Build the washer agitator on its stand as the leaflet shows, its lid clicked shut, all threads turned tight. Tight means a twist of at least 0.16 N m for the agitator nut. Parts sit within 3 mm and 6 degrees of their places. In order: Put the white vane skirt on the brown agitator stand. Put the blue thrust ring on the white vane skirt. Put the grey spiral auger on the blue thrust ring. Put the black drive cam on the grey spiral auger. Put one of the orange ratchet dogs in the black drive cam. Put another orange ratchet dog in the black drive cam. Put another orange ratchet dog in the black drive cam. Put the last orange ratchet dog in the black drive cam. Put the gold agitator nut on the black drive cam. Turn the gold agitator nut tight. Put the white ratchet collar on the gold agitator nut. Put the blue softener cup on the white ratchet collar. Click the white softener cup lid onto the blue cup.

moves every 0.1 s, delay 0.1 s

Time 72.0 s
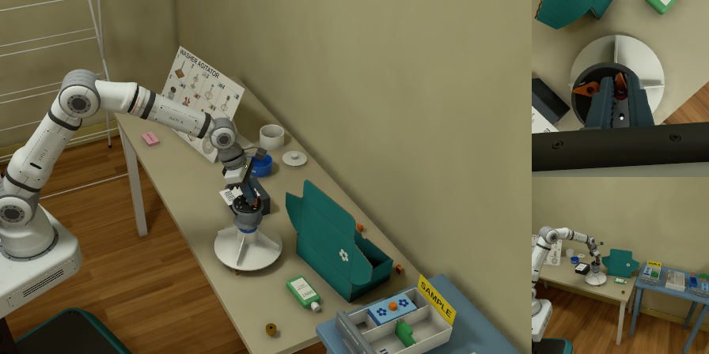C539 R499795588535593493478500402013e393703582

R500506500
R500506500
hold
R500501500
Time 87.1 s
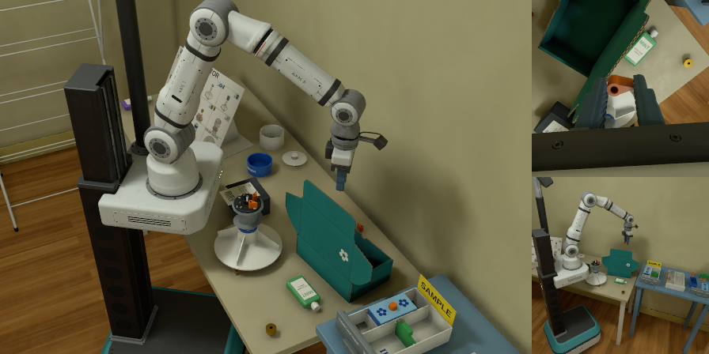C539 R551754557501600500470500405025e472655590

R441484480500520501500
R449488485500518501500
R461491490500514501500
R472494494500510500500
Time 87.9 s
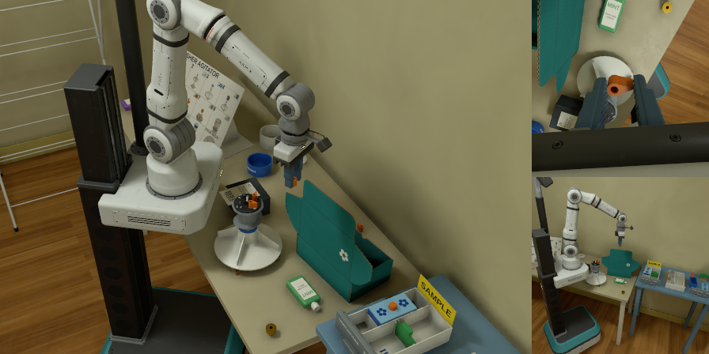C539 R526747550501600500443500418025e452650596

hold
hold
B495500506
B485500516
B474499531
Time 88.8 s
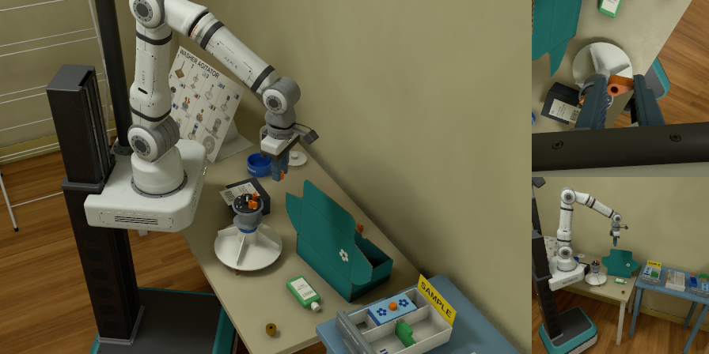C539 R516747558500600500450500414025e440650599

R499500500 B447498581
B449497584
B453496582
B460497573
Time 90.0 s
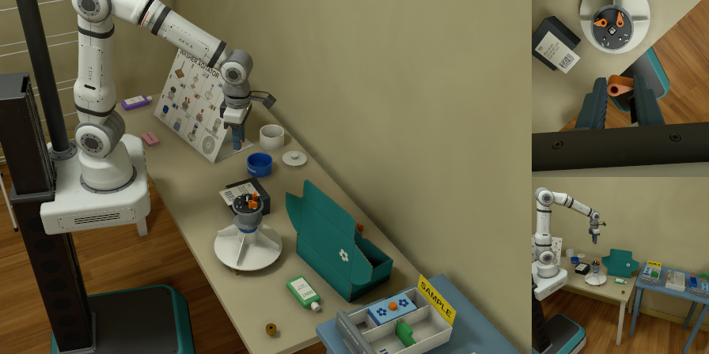C539 R490747590500600500478500402025e405650606

hold
hold
hold
B500500500
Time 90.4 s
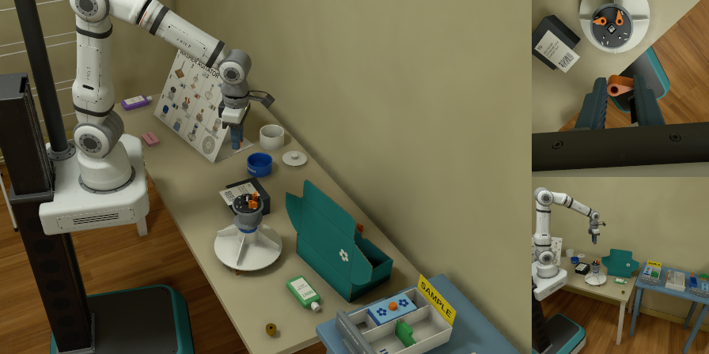C539 R489747590500600500478500402025e404650606

R500503500
R500508500e500509500
R500516500e499517500
R500522500e500523500
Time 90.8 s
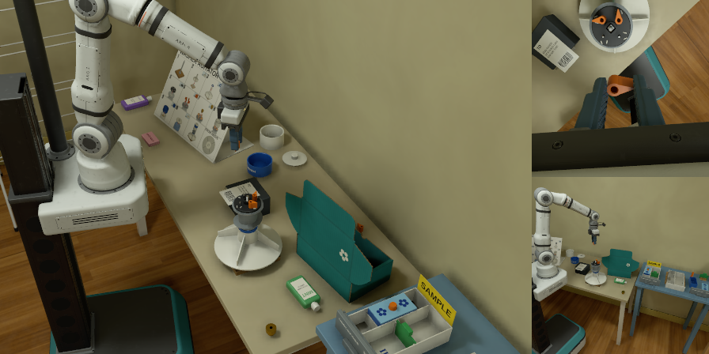C539 R489750590500600500478500402025e404653606

R500526500e502522500
R500527500e502522500
R500525500e501522500
R499522500e499522500
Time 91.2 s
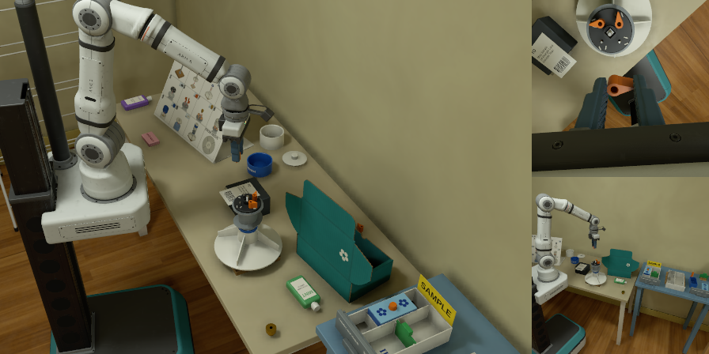C539 R489760590500600500478500402025e405663606

R499520500e499522500
R500520500e500522500
R501520500e500522500
R500522500e500522500
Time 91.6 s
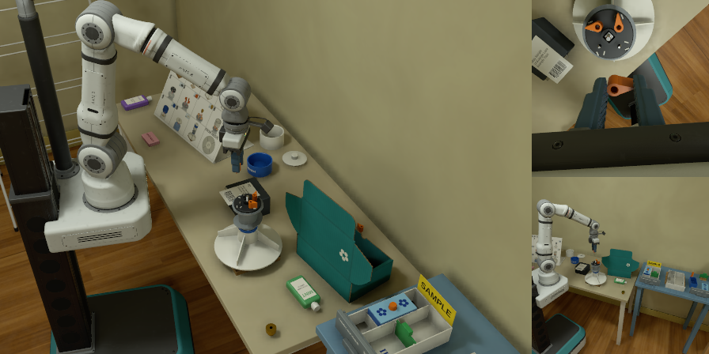C539 R489768590500600500478500402025e405669606

R500522500e500522500
R500521500e500522500
R500520500e499522500
R499516500e497522501
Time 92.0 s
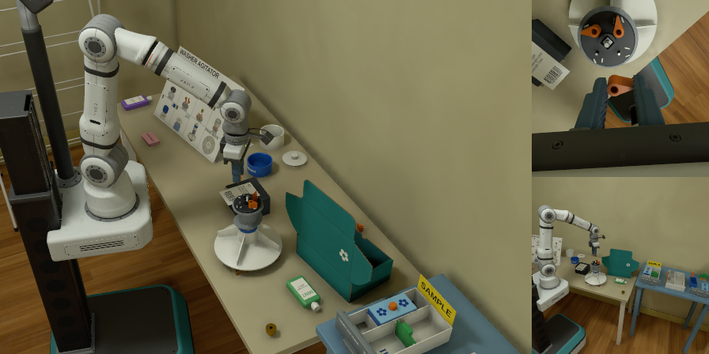C539 R489777590500600500478500402025e405678606

R500509500e497515500
R500503500
hold
hold
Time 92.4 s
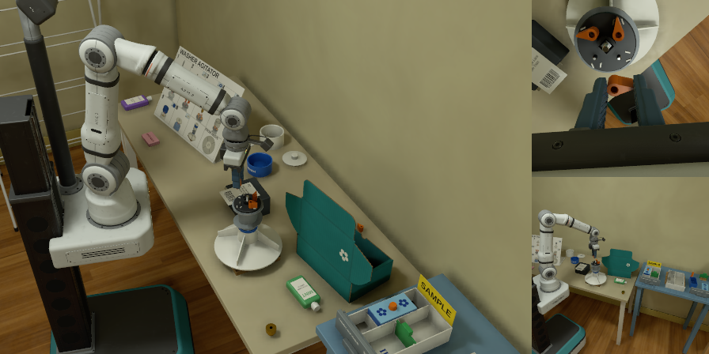C539 R489781590500600500478500402025e404685606

hold
R501513498
R502525496
R502529497
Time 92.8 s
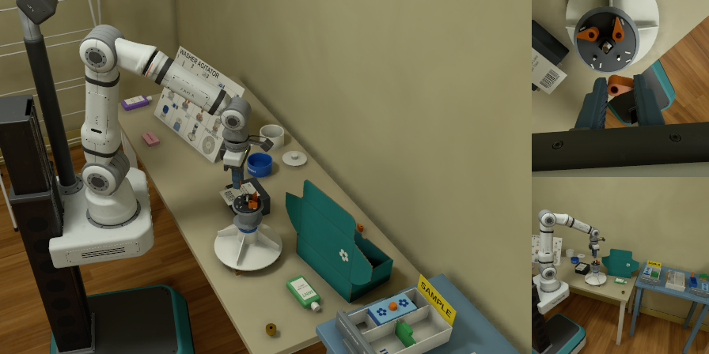C539 R489784590500600500478500402025e407685605

R501522499
R500513500
hold
hold
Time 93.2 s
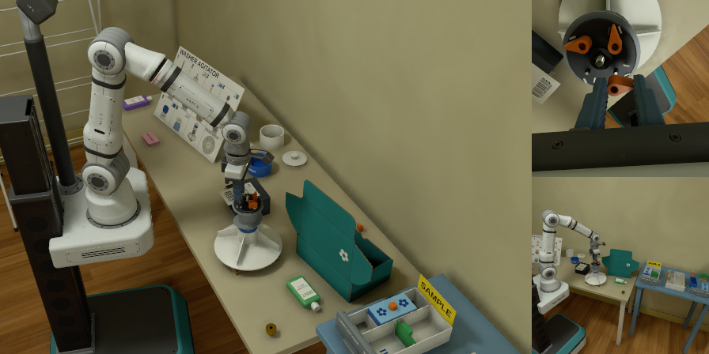C539 R490792589500600500478500402025e410685605

hold
R500501500
R500503500
R500505500
R500506499
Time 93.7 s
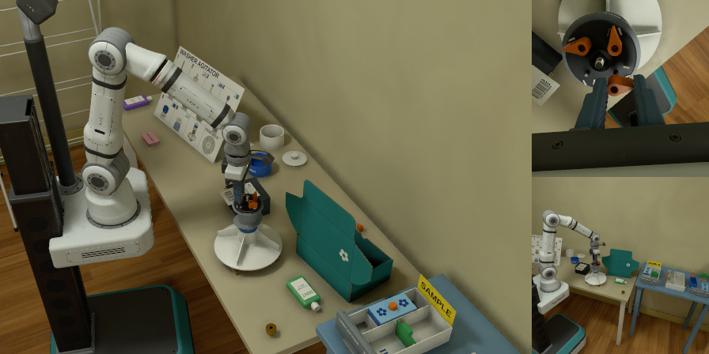C539 R490793589500600500478500402025e410685605

R500507499
R500506500
R500506500
R500506500
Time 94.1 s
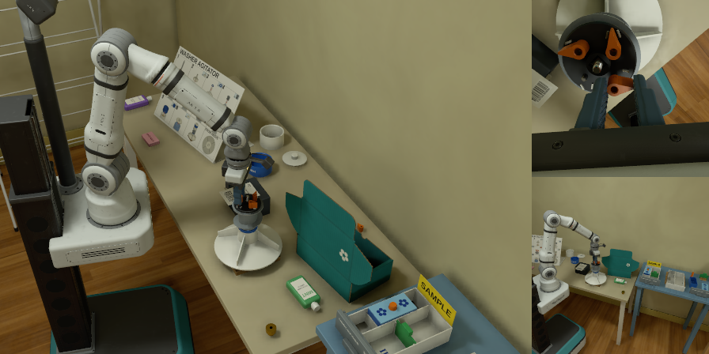C539 R490795589500600500478500402025e412686604

R500506500
R500506500
R500504500
hold
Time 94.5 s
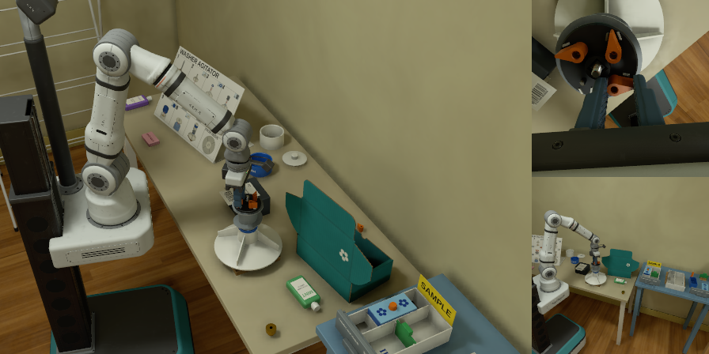C539 R490798589500600500478500402025e413686604

R500501500
hold
hold
R500501500500500500510
R500501500500500500506
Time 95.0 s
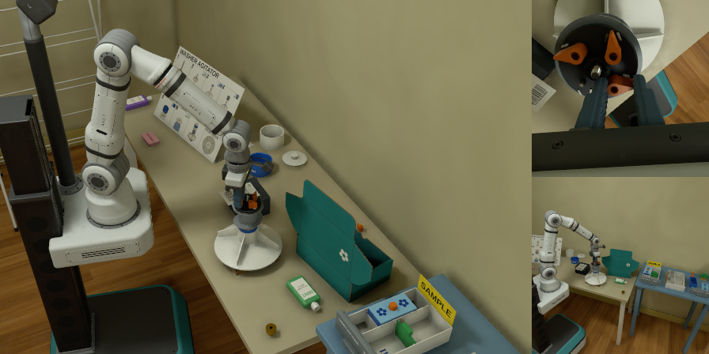C539 R490798589500600500478501402025e413686604

hold
hold
hold
R500499500
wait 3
R500486500
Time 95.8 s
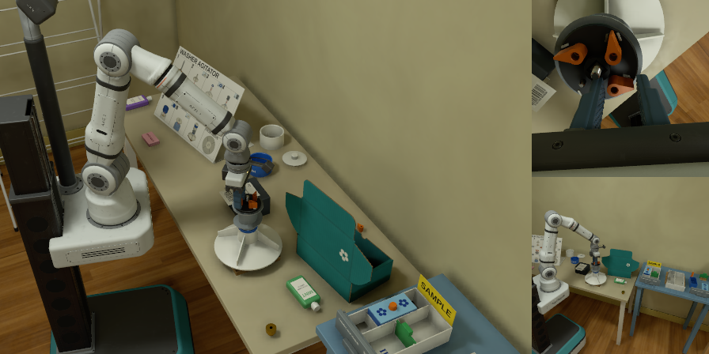C539 R490798589500600500478500402031e414686604

R502474502499501500500
R510472513495508497500
R522481524492516495500
R540489529491519494500
